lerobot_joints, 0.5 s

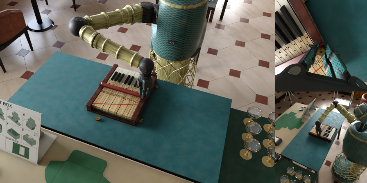R joints 101 41 76 121 -86 -81 128, 607 -78 897, -1 -1 -100, 75 66 -1, 23. Torso joints 588. Base. Camera 1642 158 2050, -66 -18 -73, -28 96 2
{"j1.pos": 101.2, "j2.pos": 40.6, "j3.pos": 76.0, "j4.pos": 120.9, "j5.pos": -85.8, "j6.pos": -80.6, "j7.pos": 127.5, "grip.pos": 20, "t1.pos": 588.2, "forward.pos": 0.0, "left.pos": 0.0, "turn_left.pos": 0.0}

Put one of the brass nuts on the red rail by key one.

{"j1.pos": 102.0, "j2.pos": 40.5, "j3.pos": 75.0, "j4.pos": 120.9, "j5.pos": -85.7, "j6.pos": -79.8, "j7.pos": 164.3, "grip.pos": 30, "t1.pos": 586.9, "forward.pos": 0.0, "left.pos": 0.0, "turn_left.pos": 0.0}
